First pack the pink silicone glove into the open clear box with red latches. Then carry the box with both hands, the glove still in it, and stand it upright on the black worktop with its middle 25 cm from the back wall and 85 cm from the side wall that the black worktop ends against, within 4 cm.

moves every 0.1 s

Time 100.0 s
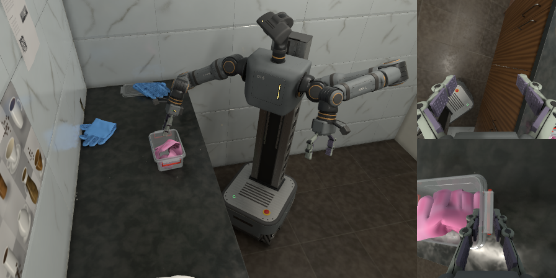C541 R448744545466587464473528592024e469730638 L603710468491591460417472453106e679655529

hold
hold
R500500500 L500499499500499501500
L500496496500498503500
L500493492499496506500
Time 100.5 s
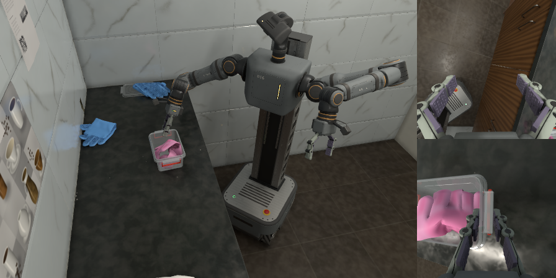C541 R448743545466587464473528592024e469730638 L603710467490591460418470451106e679655529

L500490488499495508500
L500488483499493511500
L500487480500491513500
L500485477500490516500
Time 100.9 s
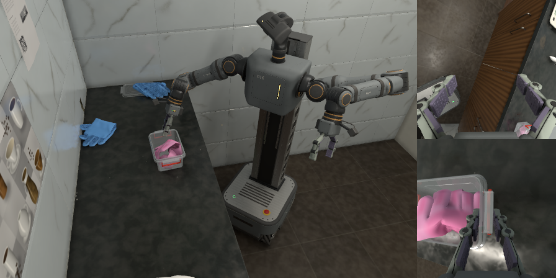C541 R448743545466587464473528592024e469730638 L602706461481589459428459444106e682664526

L501485474501488518500
L502485471502487520500
L503487469504485521500
L503490468506484522500e498544482
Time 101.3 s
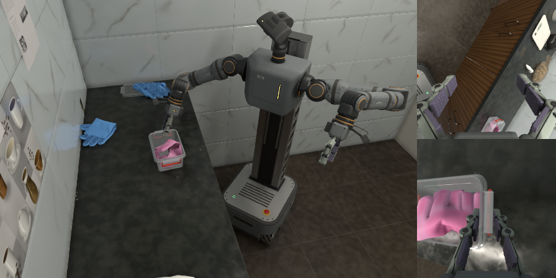C541 R448743545466587464473528592024e469730638 L603701450466584458451446432106e684679520

L503494467508483523500e492550480
L501500466510484525500e486555474
L498506465513484525500e480556475
L493512467516484525500e472556474
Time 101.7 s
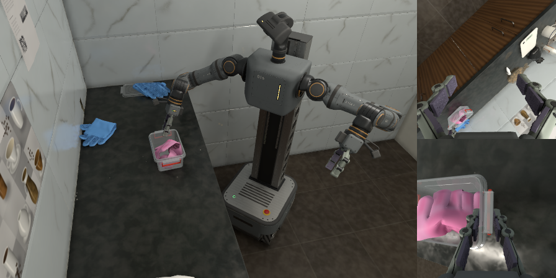C541 R448743544466587464473528592024e469731638 L603701437449577461483447417106e680697511

L485518469519485525500e464555474
L476524473522487524500
L467529477524489522500
L456533483527491520500
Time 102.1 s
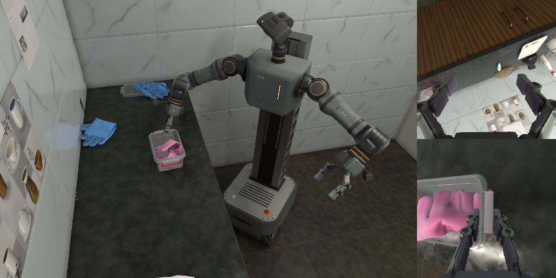C541 R448743544466587464473528592024e469730638 L594710427433569473510472404106e665716502

L445535490529493519500
L434535497530496517500
L425533505530498514500
L417529514530501511500
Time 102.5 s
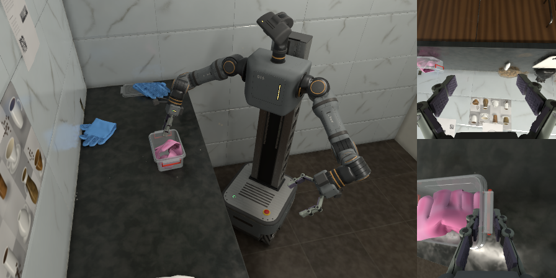C541 R448743544466587464473528592024e469730638 L570723426420560495516513402106e642728496

L411525524531503508500
L407520534530505506500
L406515543529507503500
L408511548527507501500
